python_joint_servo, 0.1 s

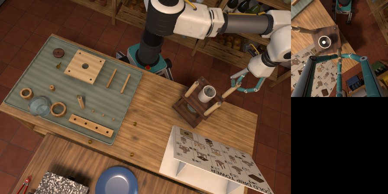R joints 96 27 -91 90 96 -90 0, 628 -64 311, -1 4 -100, 45 89 3, 14, tips 0 -13 199, 12 7 200, -12 7 200. Torso joints 451. Base. Camera 709 -683 1037, -27 31 -91, 50 85 15
arm.servo_j([1.668, 0.467, -1.584, 1.574, 1.672, -1.565, 0.005])
arm.gripper.move(0.014)
arm.move_thumb(0.000, -0.013, 0.199)
arm.move_index(0.012, 0.007, 0.200)
arm.move_middle(-0.012, 0.007, 0.200)
torso.move(0.451)
base.move(0.000, 0.000, 0.000)

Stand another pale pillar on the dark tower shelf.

arm.servo_j([1.665, 0.469, -1.585, 1.581, 1.669, -1.562, 0.009])
arm.gripper.move(0.000)
arm.move_thumb(0.000, -0.009, 0.198)
arm.move_index(0.005, 0.003, 0.198)
arm.move_middle(-0.005, 0.003, 0.197)
